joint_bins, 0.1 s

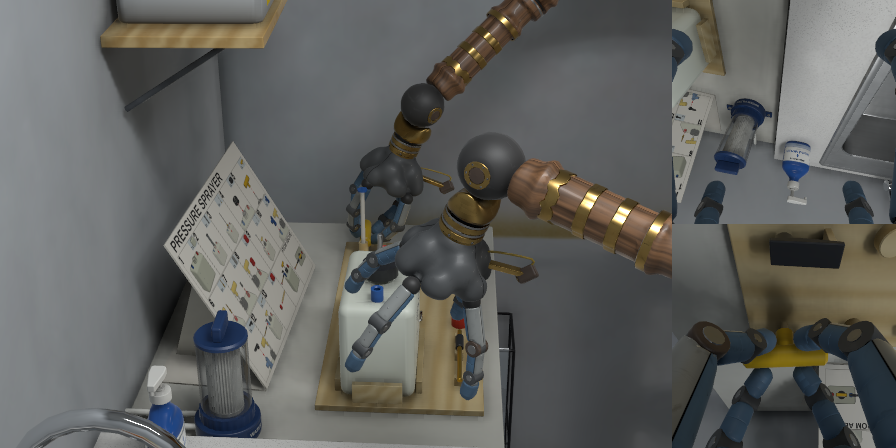R joints 17 69 -123 63 65 -34 -2, 804 -42 64, 34 16 -93, 29 92 26, 31, tips 0 -24 180, 26 0 180, 0 27 179, -31 1 179. L joints -48 -51 69 132 44 -81 -10, 402 543 268, 36 5 -93, -91 23 -35, 195, tips 0 110 179, 110 0 179, 0 -110 179, -110 0 179. Torso joints 636. Base. Camera -191 1672 1084, 47 -76 -45, -86 -52 -3

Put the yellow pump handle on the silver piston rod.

130 130 129 132 127 126 130 19 128 130 127 125 128 127 128 125 127 131 128 126 128 128 128 128 128 128 128 255 128 128 128 128 128 128 128 128 128 128 128 128 128 128 128 128
